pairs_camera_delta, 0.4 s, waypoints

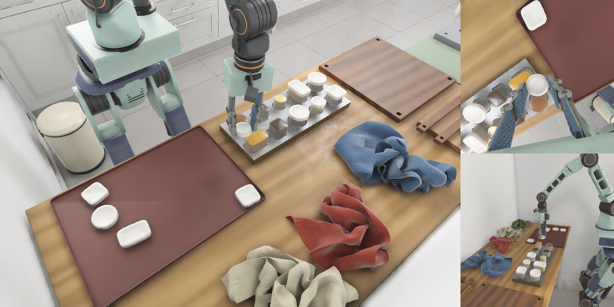R 34 -73 769, -3 63 78, -96 21 -21, 44. Base. Camera 669, 2 -62 -78

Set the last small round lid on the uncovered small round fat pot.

position x=+86 y=-92 z=+78 rotation rx=+0.1 ry=-2.7 rz=-3.2 grip=-9
